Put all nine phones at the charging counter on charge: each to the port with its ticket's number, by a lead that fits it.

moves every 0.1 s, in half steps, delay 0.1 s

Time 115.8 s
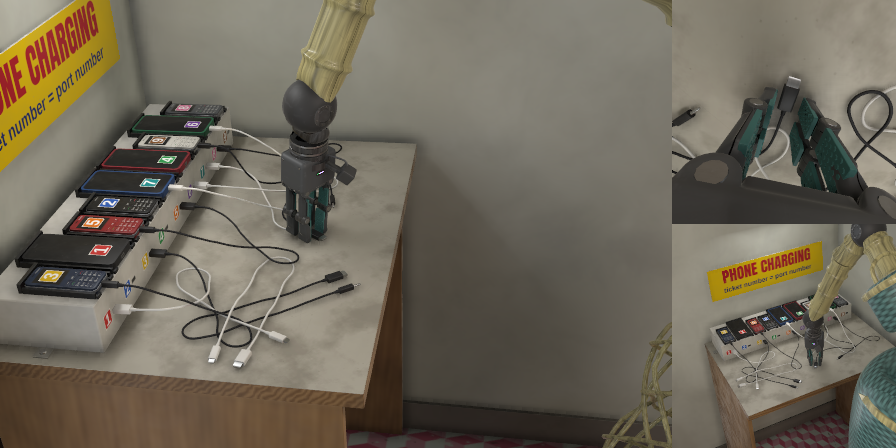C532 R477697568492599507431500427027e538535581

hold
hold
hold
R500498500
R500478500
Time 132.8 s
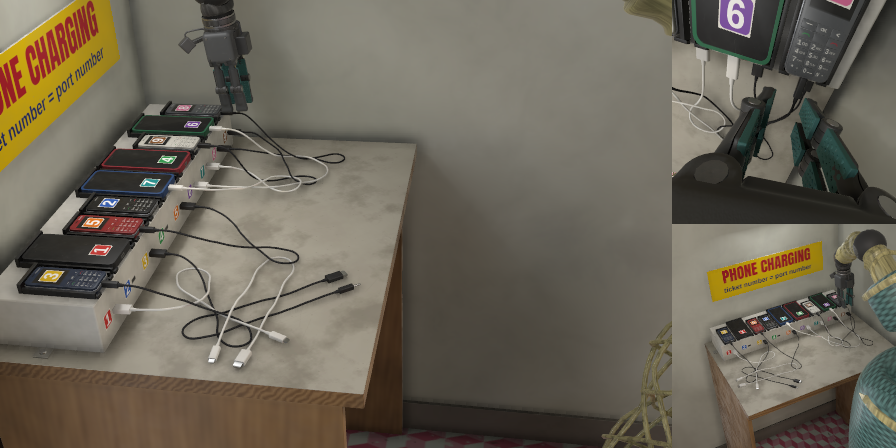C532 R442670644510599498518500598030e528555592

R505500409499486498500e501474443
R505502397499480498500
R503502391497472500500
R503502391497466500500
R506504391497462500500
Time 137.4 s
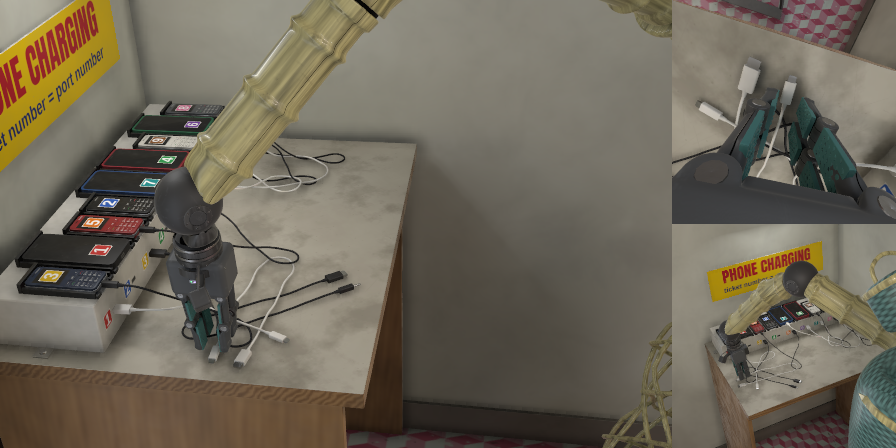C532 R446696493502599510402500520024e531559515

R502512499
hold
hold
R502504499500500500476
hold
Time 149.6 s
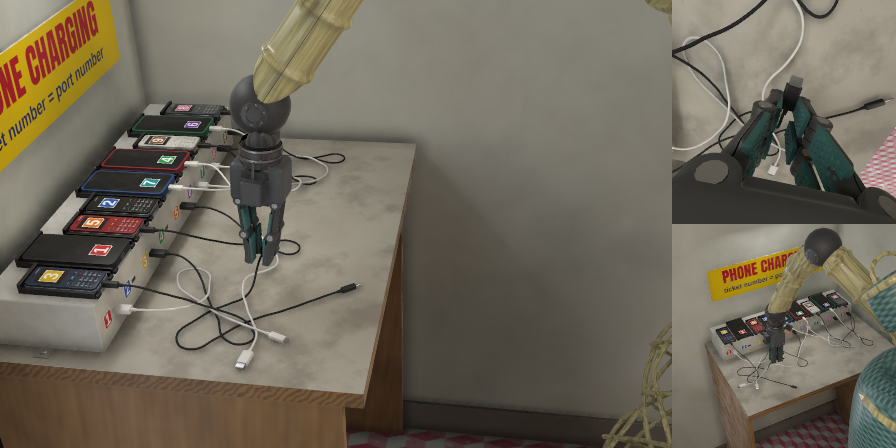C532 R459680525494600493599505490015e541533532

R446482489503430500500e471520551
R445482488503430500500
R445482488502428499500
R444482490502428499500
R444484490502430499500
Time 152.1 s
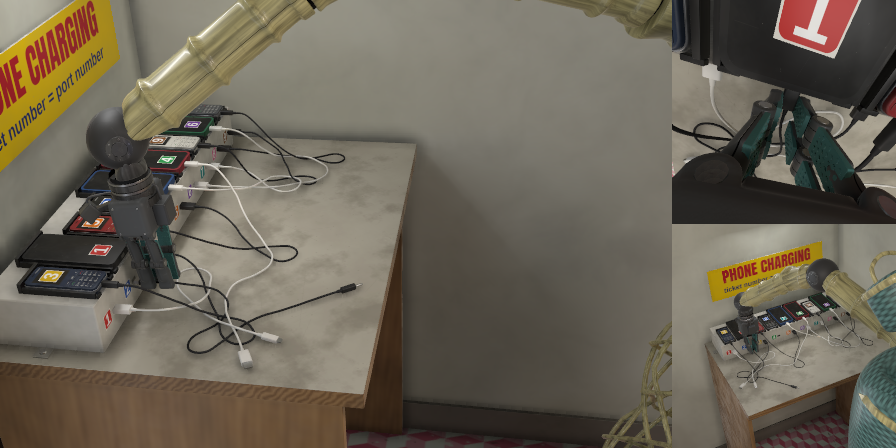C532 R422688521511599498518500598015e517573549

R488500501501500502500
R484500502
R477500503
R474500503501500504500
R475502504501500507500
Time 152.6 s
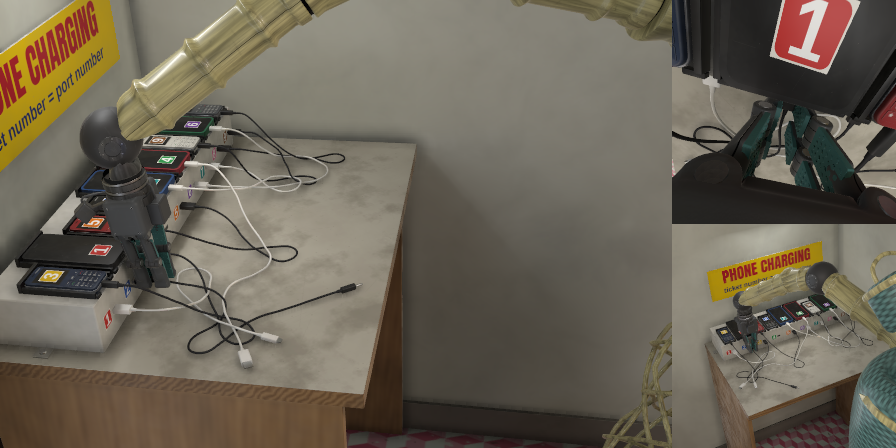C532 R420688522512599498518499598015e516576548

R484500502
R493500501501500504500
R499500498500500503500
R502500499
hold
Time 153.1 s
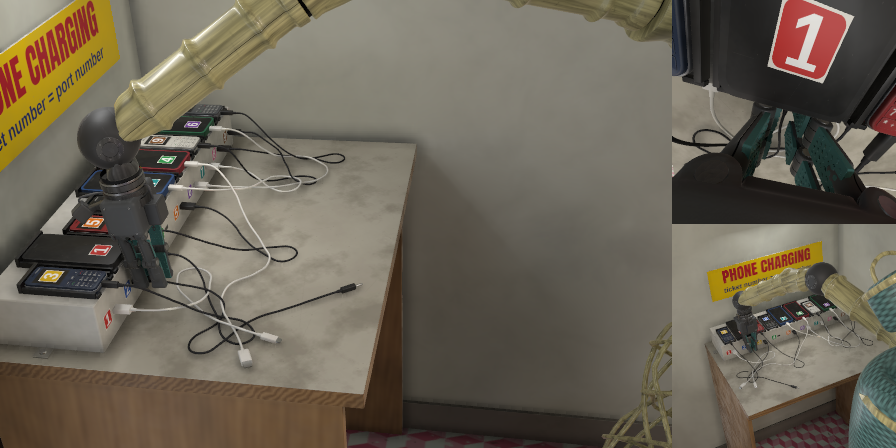C532 R419688522511599499518499598015e516575548

hold
R499500498500500500515
hold
hold
R502500499
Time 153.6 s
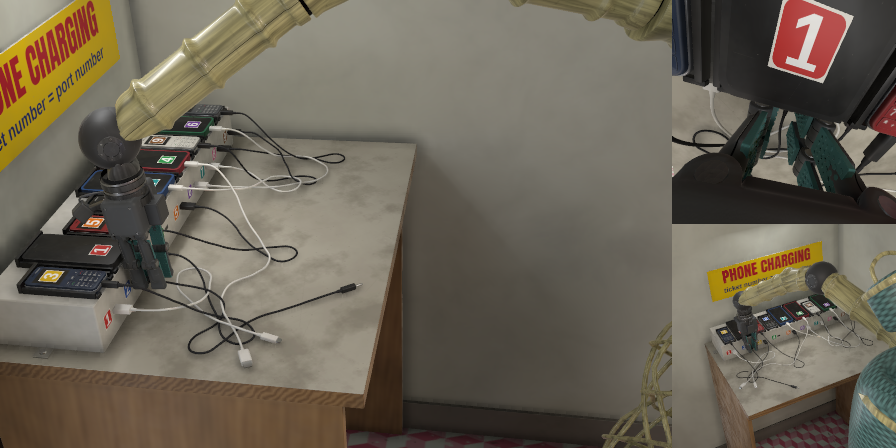C532 R419688522510599499518500598030e516575548

R503494500
R504468499500498500500
R504442499500492500500
R506430498497474500500
R510438497497454500500
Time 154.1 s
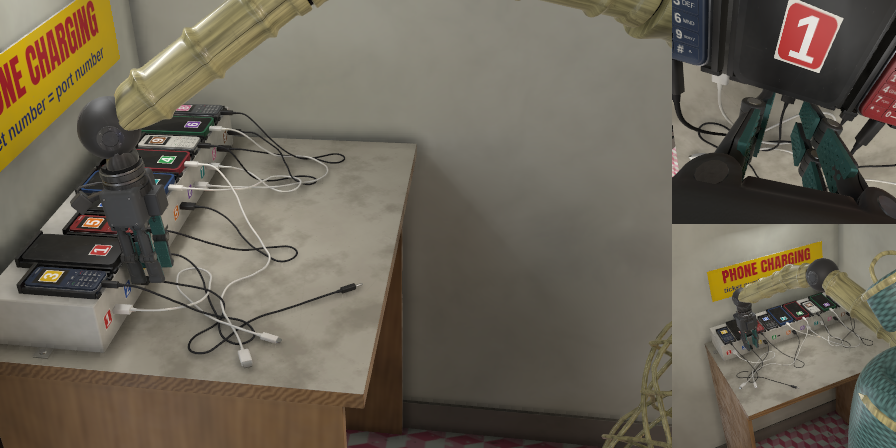C532 R420680521510599499513500599030e518568550

R512452496496442501500e511466527
R520466490494436499500
R529480485496432498500
R535492480497428500500
R536502477496426501500
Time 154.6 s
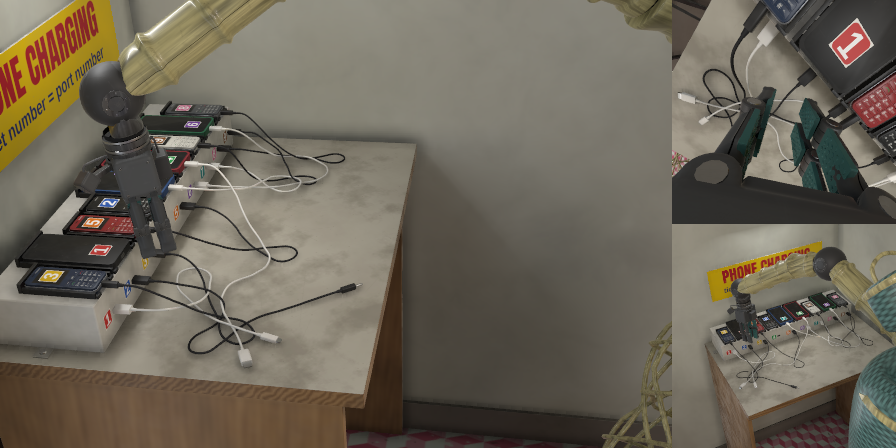C532 R425671519510600501456504590030e522559555

R536508477496428501500
R536510477497428500500
R536508477498426501500e504488522
R537510476498426501500
R536510477497426500500
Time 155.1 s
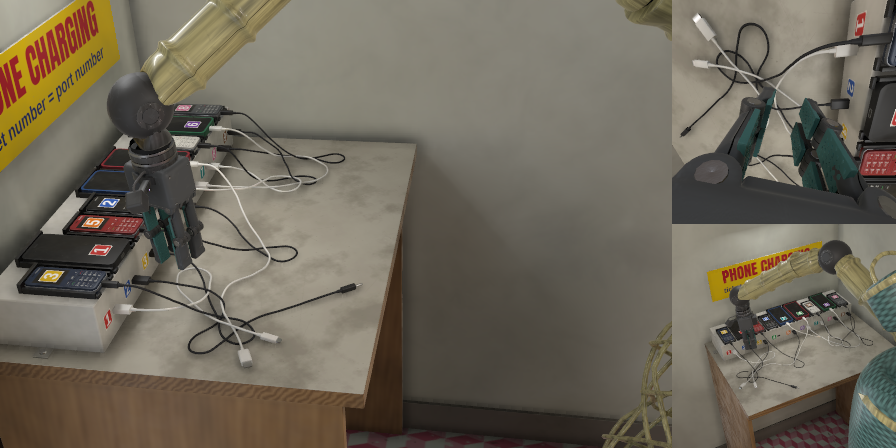C532 R434672513507600503412505547030e523556559

R536510477498426501500
R536510477498426501500
R538510478498426501500
R536510477500428503500
R536510477500428503500e502498522
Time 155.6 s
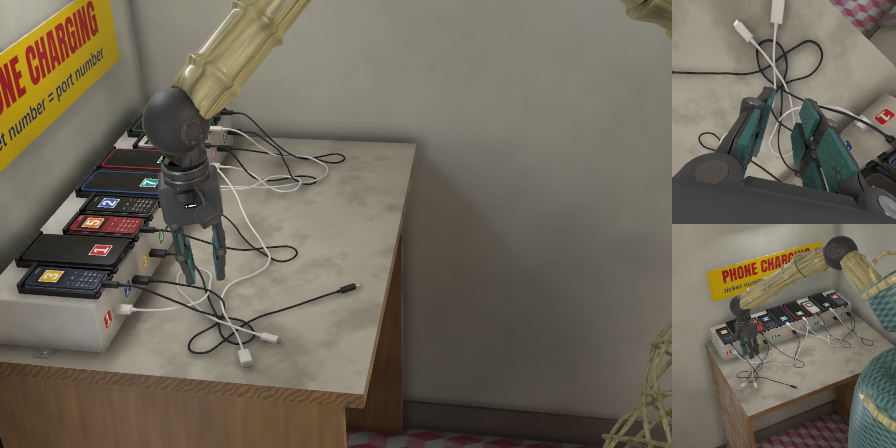C532 R445676506501600505404503472030e525553564

R536510477500428503500e500502526
R537512479501426502500
R537516476500428503500
R537522473500436503500
R539528475500446503500
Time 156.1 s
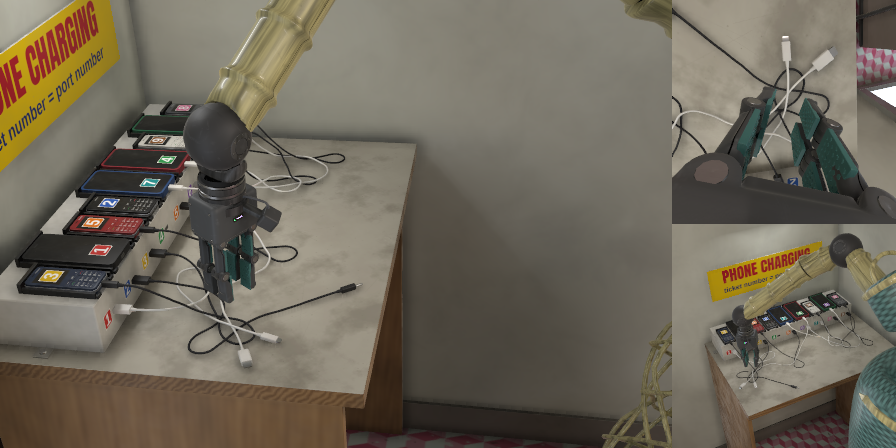C532 R454679500494600504443500418030e525553569

R532534480501466502500
R523540484500486503500e493514491
R513542490501496504500e491516489
R506540498e492516486
R501524502
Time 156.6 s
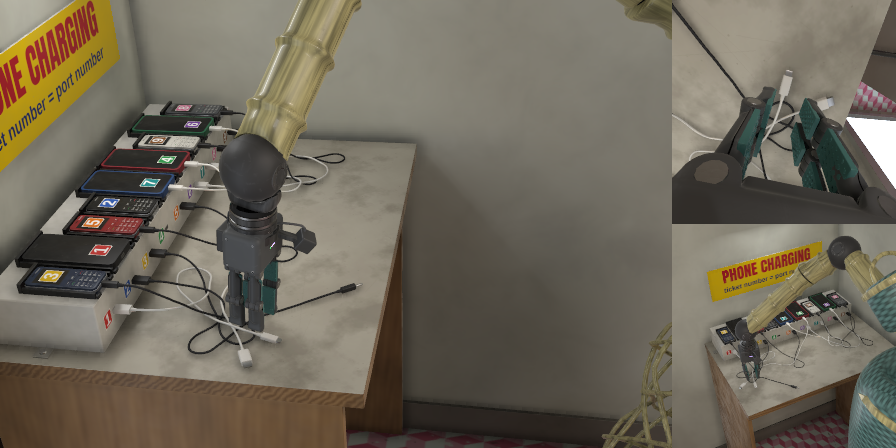C532 R461689496490599504463500407030e523556567

R500508500
hold
hold
R499514506500508500494
R500526510498514501500
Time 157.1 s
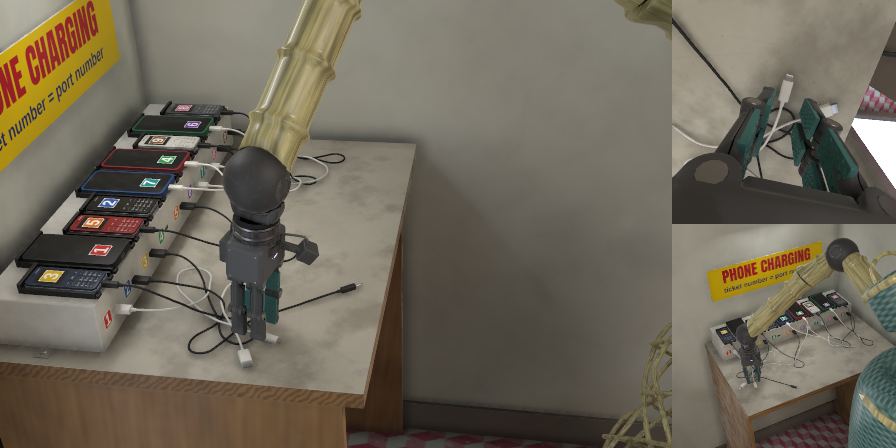C532 R461692496490599504461500408030e523557566

R501530507501510502500
R500522503
R501512502
R501506502
hold
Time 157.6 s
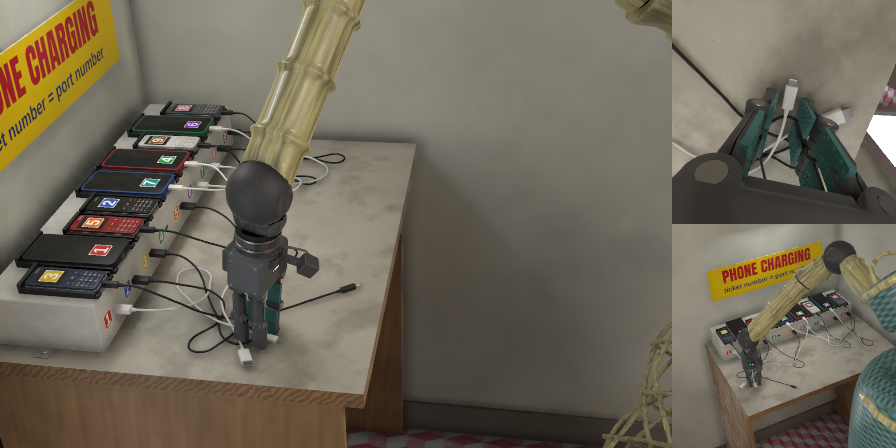C532 R461697497490599504456499410024e522559564

hold
hold
R501506502500500500490
R501506502500500500490
R500506500500500500480
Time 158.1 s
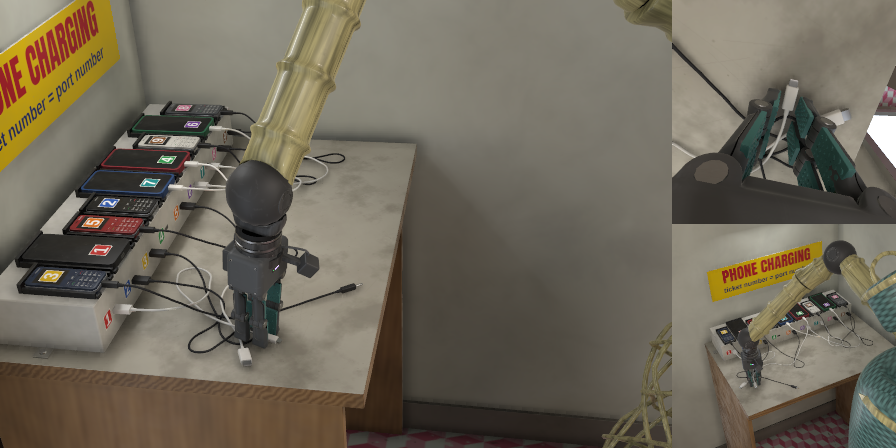C532 R461697498490599504456499410014e522559564

hold
hold
hold
hold
R500488500
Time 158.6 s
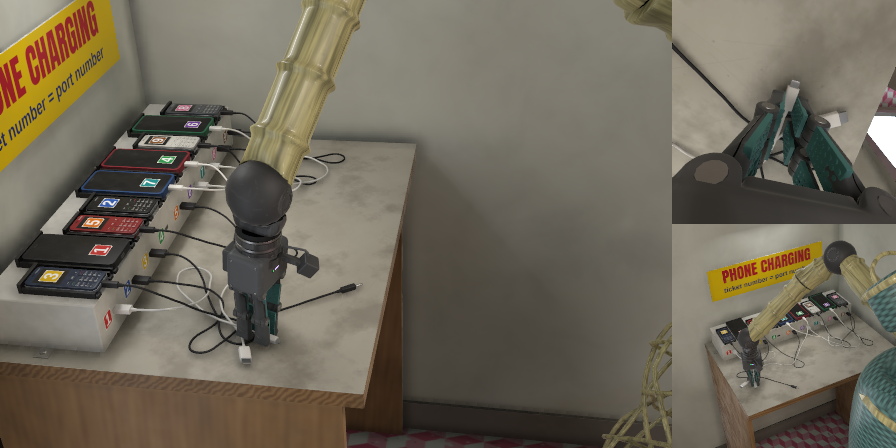C532 R461697498490599504456500410011e522559564

R500464500
R500444500500504500500
R500440500500508500500
R492452503498522501500e512476509
R482464509498540501500
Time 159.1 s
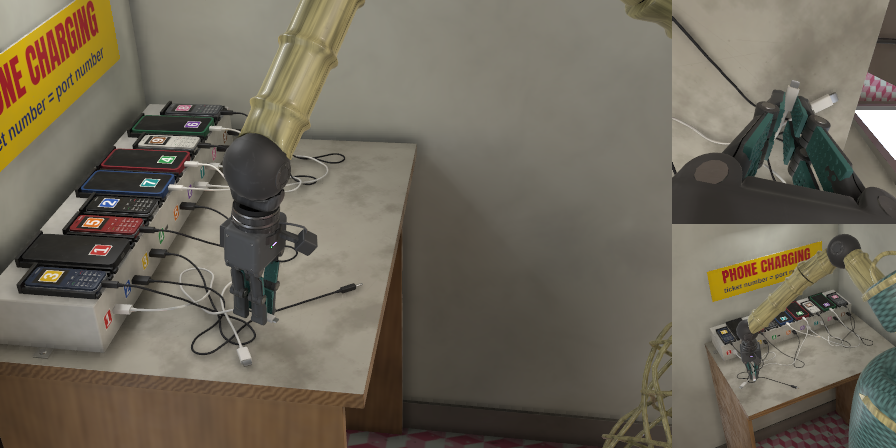C532 R460686498490599504452499412011e525553566

R475474514496556501500
R472480517494566502500
R474486515497570502500
R472488517497572502500
R474488515497572502500
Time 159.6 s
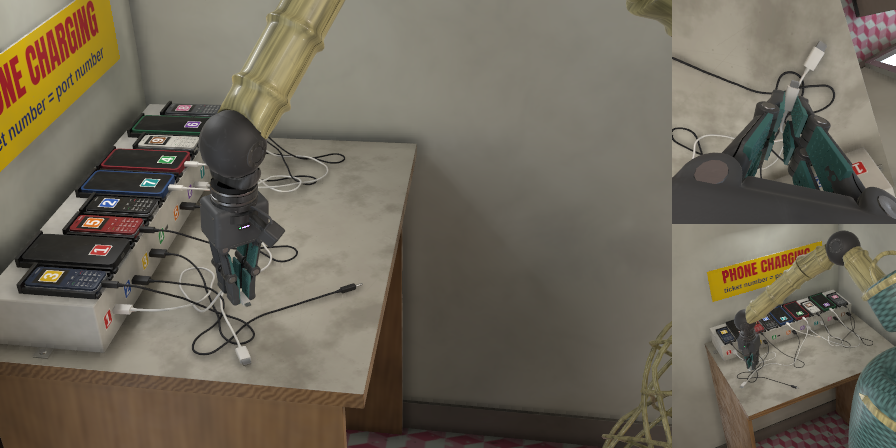C532 R454680502492599506412496453011e527548563

R472488517497572502500e504494479
R474488518498572501500e501500479
R472490517498572501500
R472490517498572501500
R474488515498572501500
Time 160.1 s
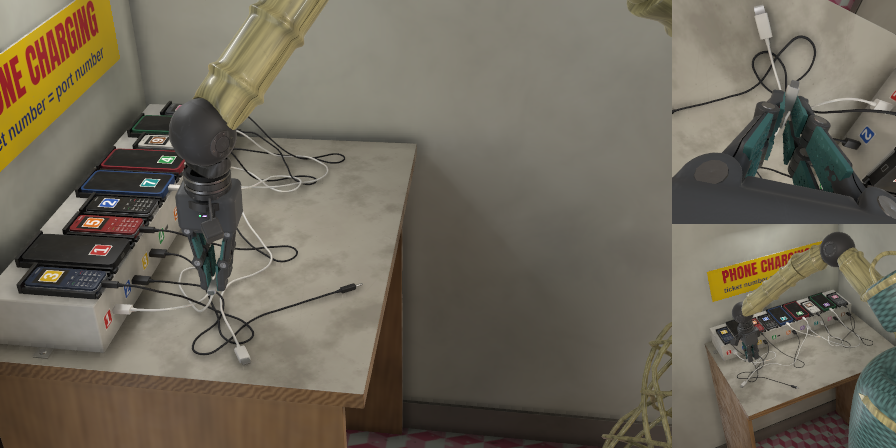C532 R446678506496600508402495519011e528547557

R474488515498572501500
R474490515497570500500
R474490515497570500500
R474490515497572500500e494510489
R475490517497572500500
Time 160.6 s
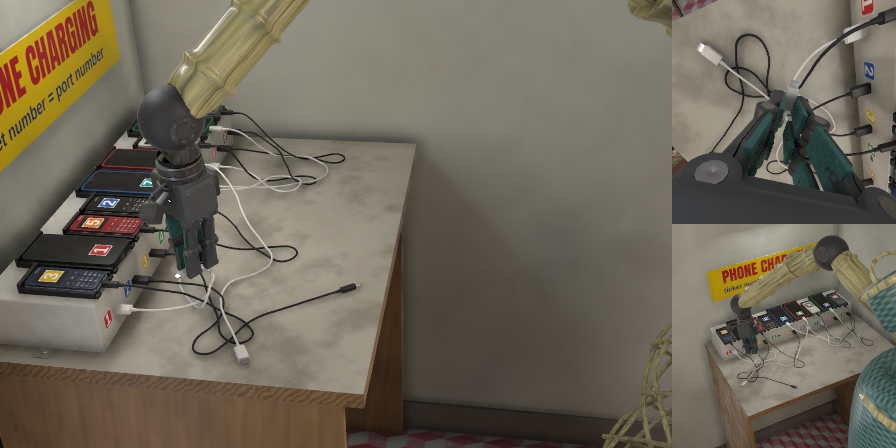C532 R439675511502600506436496576011e527548550

R472490517497572500500
R472490517499572498500
R470490516499572498500
R468494517499562498500
R466498522498550497500
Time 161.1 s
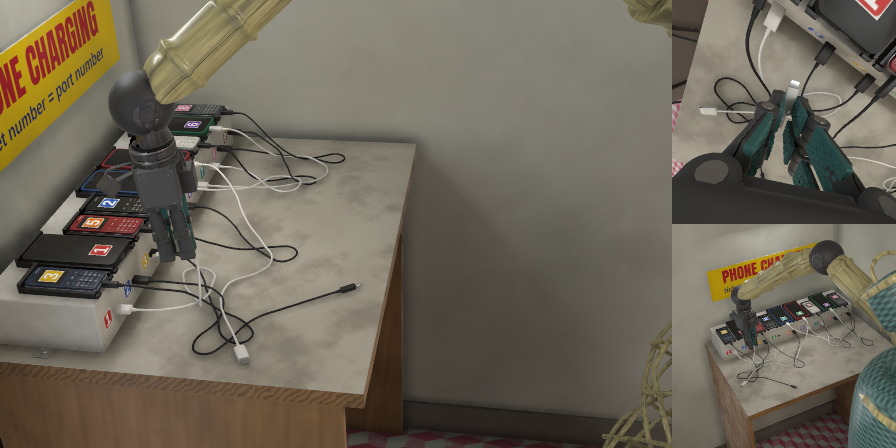C532 R430672516507600501503499600011e525553547

R472508517498532497500
R481518508499514498500
R482520504500504497500
R472510504500500497500
R478504504499500498500
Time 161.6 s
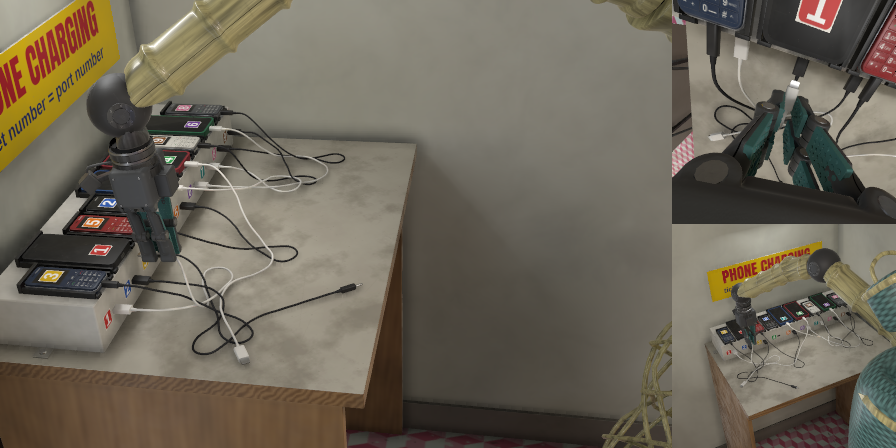C532 R424675519510599499518499598011e522560547

R490502503
hold
hold
hold
R493500498
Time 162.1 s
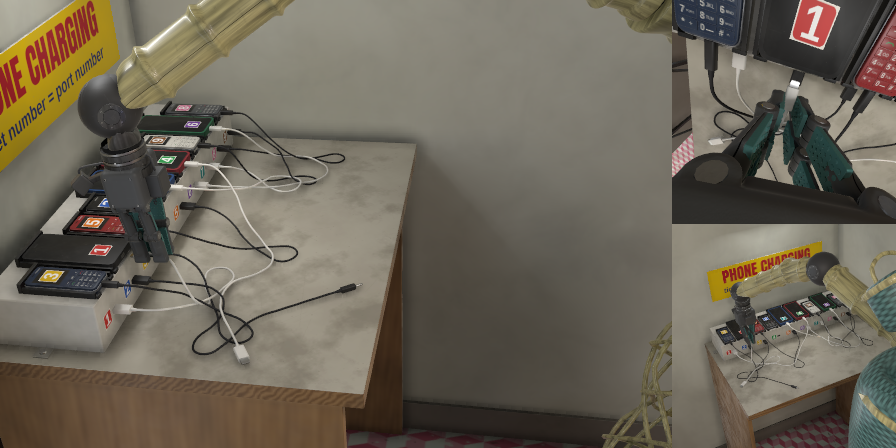C532 R422676519510599498518500598011e520564547

R489500496
R488500497
R490498500
R490498503
R491500502
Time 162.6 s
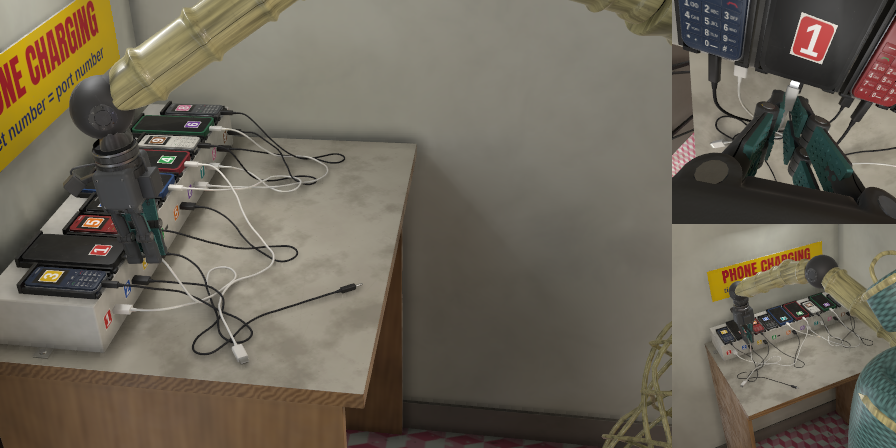C532 R419675519510599498518500598011e519568546

R488502501
R488500501
R486500501
R484500502500500503500
hold
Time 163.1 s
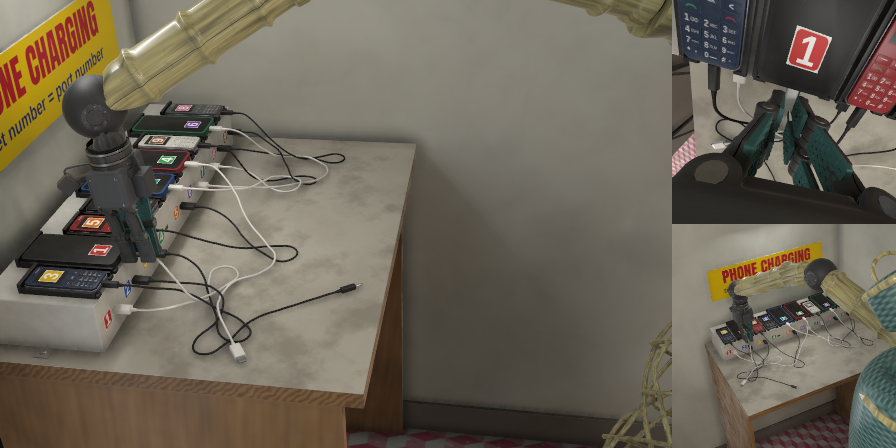C532 R417675519511599498518500598011e518571546

R488500501
R494500499
R500500500500498503500
hold
R500500500500500500500
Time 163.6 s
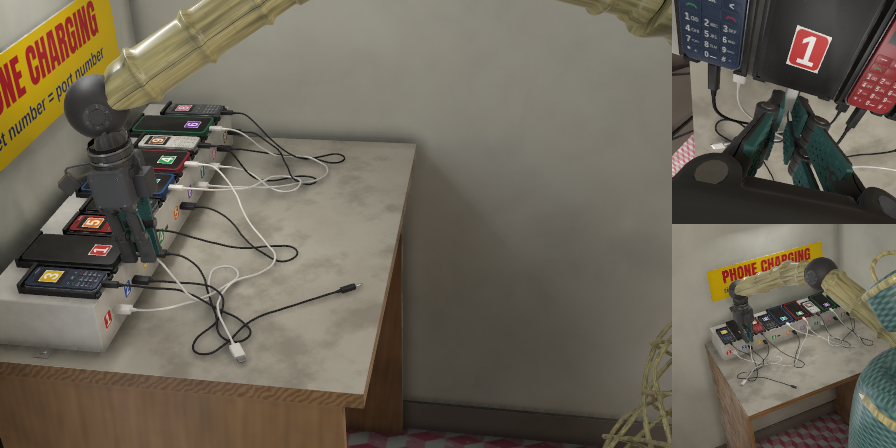C532 R417675519510599498518500598011e518569546

hold
hold
R500500497500500500519
hold
R500500500
hold
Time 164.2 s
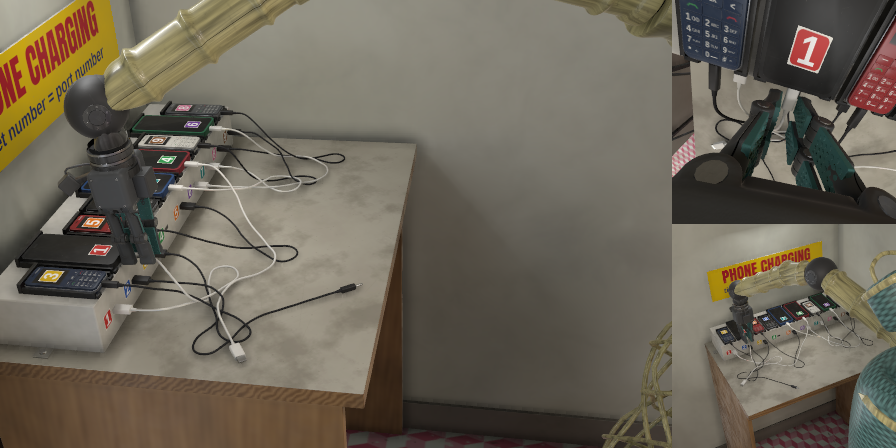C532 R417676519510599498518500598030e518570546

R504490499
R511476494
R522470486500492500500
R536478477499478498500
R539488472497462500500
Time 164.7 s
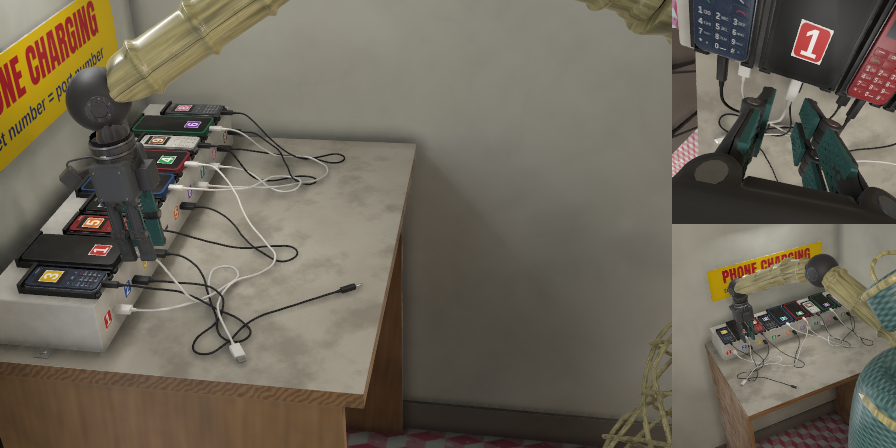C532 R420671517510599498513500599030e521563546

R536500472497444500500e510476513
R532504473496432501500
R530508474494428499500
R530508474496428498500
R530508474497428500500
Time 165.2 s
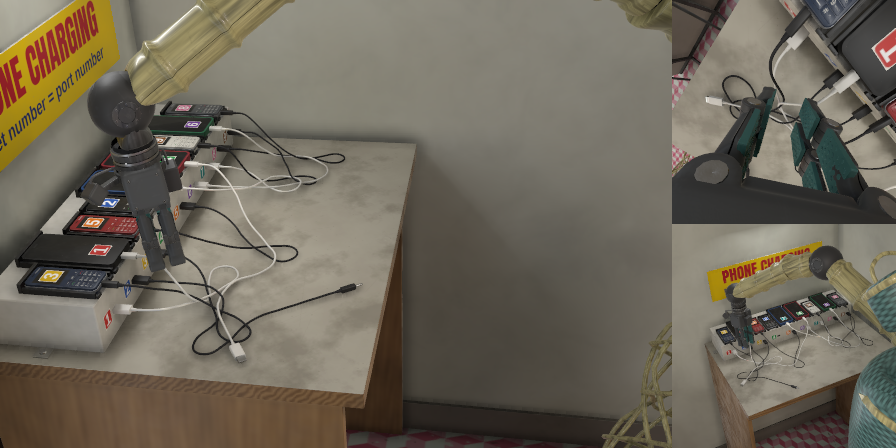C532 R429671511510600500464504593030e523558549

R530508474498428501500
R531508475498430501500
R531508475498430501500
R529508475500428500500
R530508474500428500500
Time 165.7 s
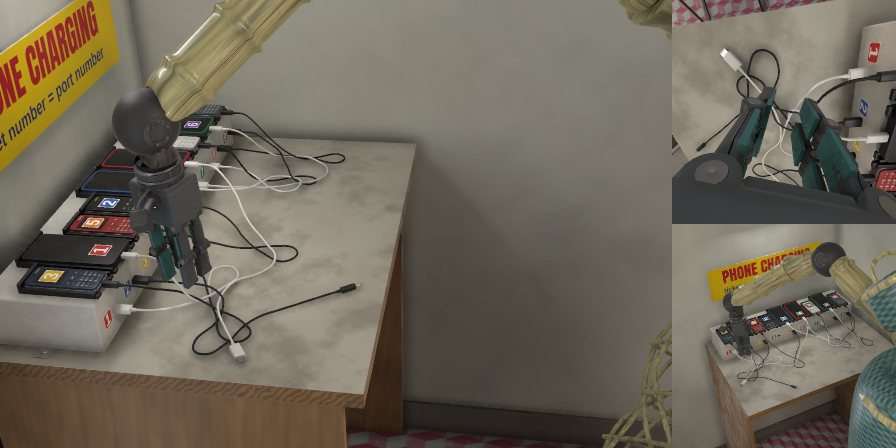C532 R438674503507600505410504544030e524555551

R530510474500430500500e501496514
R530512474498428501500
R529514475500428503500
R529520475501436502500
R530526474501448502500
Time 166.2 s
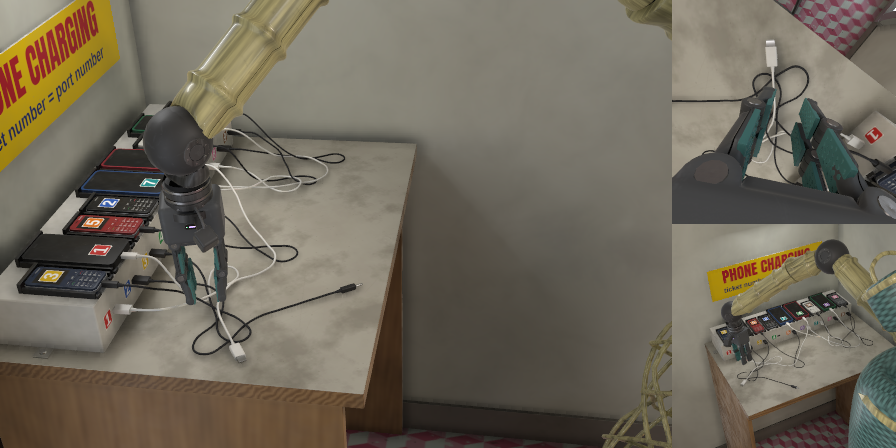C532 R446677496500600508402502478030e524554553

R526536477502466503500
R520542484502484503500
R513546490
R503548495502500503500
R500536500
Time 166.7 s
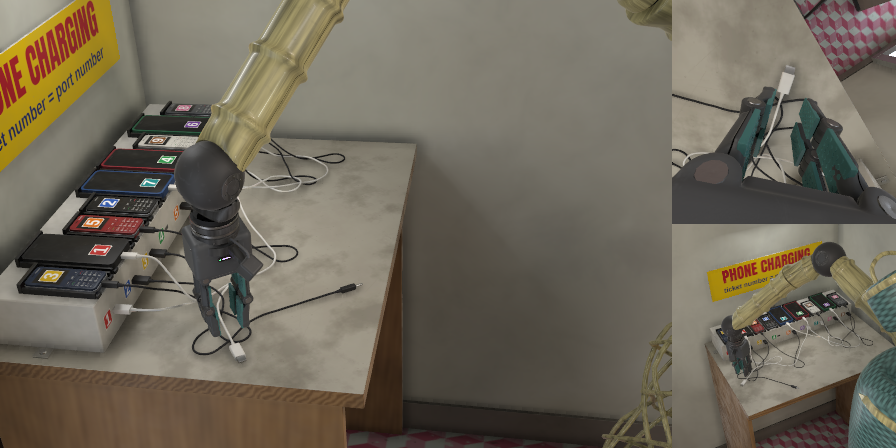C532 R451687491497600509410501457030e523556550

R500516500
hold
hold
R504514502500492500500e495510509
R507526502500484500500
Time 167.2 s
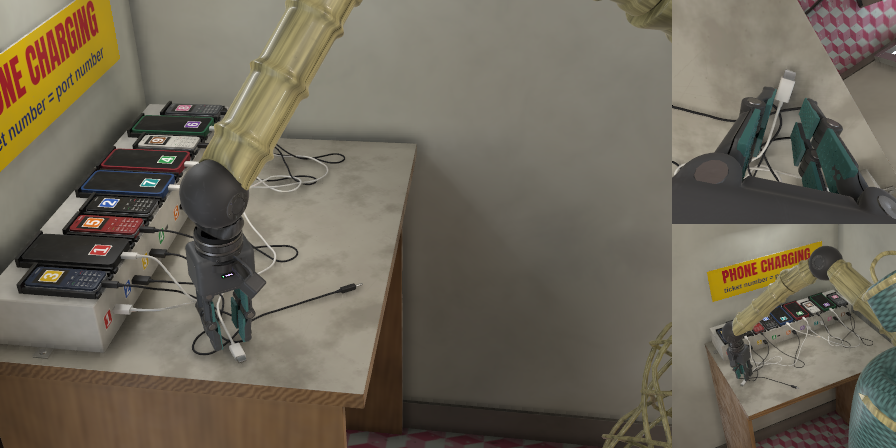C532 R451692491495599510410500457030e522559549

R504530502500488500500
R500522500
R500512500
R500506500498500501497
hold
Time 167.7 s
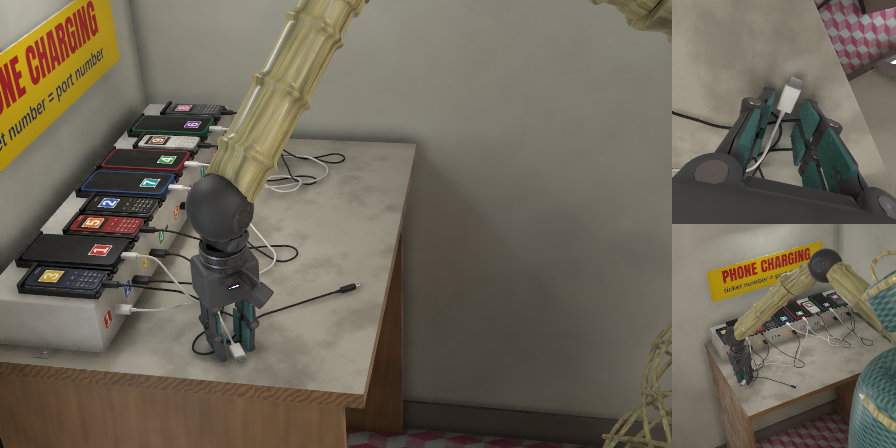C532 R452697492495599509413500451030e521562549

R500506500500500500500
hold
hold
R500506500501500502490
R500506500501500502490
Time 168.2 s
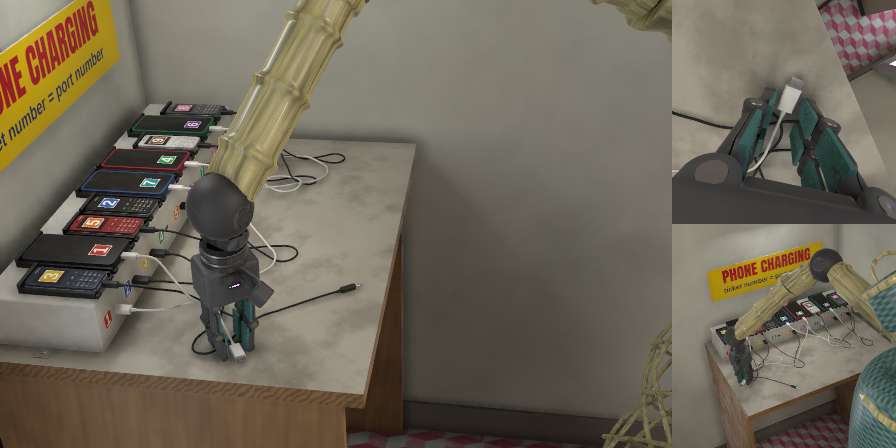C532 R452697492495599509413500451027e521562550

R499504498501500502491
R499504498500500500491
R499506498500500500492
R500504500501500502492
R500492500501502502493
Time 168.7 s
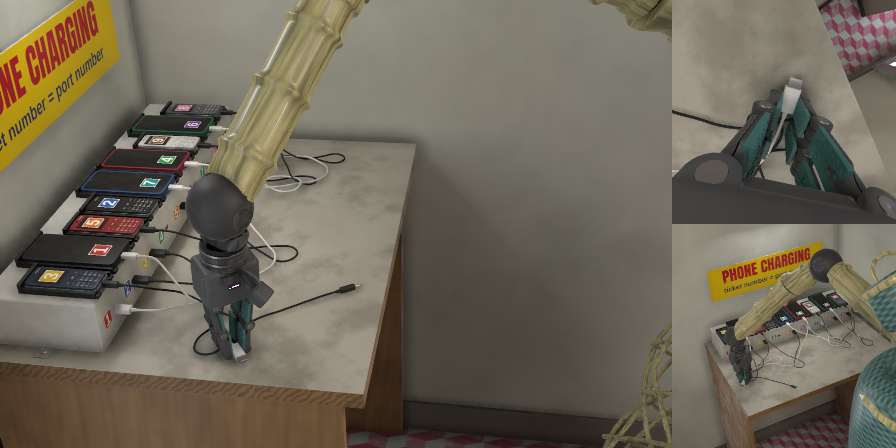C532 R452697492495599509413500450015e521562549

R500468500
R500444500500500500500
R500432500
R500440503500502500500
R499456508500504500500
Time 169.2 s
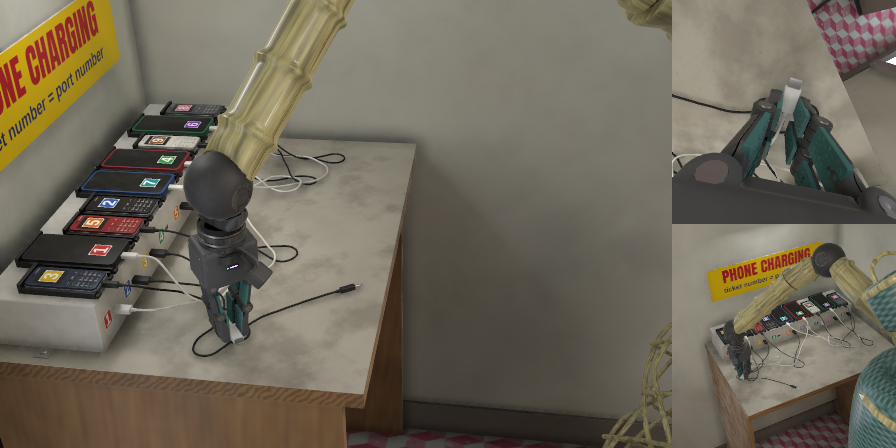C532 R452685492494599509413499451015e525553551

R494468525500514500500
R487474551498528501500e506484531
R482480568498544501500e507484535
R481486573498560504500e509482524
R483490572498568504500
